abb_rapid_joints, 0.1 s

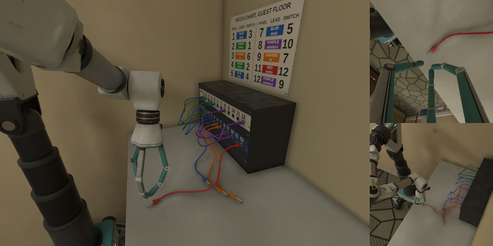R joints 88 58 -123 127 73 -76 130, 373 -290 892, -16 -16 -97, 55 -84 5, 16, tips 0 -29 200, 6 3 199, -6 3 199. Torso joints 489. Base. Camera 395 -685 1262, 22 89 -40, 96 -27 -6
MoveAbsJ [88.2,57.9,-123.2,127.5,72.8,-75.6,130.3], vmax, fine, tool0;
g_MoveTo 16.1;
Set_thumb [0.0,-29.4,199.8];
Set_index [6.2,2.8,199.4];
Set_middle [-6.2,3.4,199.2];
Set_torso [488.8];
Set_base [0.0,0.0,0.0];

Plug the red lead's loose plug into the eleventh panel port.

MoveAbsJ [87.8,57.4,-123.2,127.0,72.5,-75.2,130.5], vmax, fine, tool0;
g_MoveTo 15.6;
Set_index [6.0,2.7,199.3];
Set_middle [-5.9,3.5,199.1];
Set_base [0.1,0.0,0.0];
